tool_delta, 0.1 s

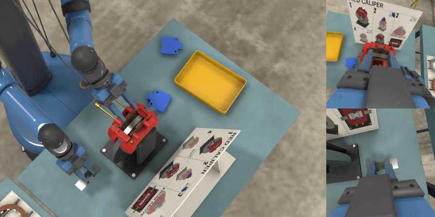R -200 1614 375, 44 82 -36, -64 0 -77, 25. L -59 1378 523, 55 71 -45, -64 0 -77, 45. Base. Camera 1716, 4 93 36, 100 -4 0

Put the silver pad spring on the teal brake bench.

R478496540500501499475 L500500500 B500500500
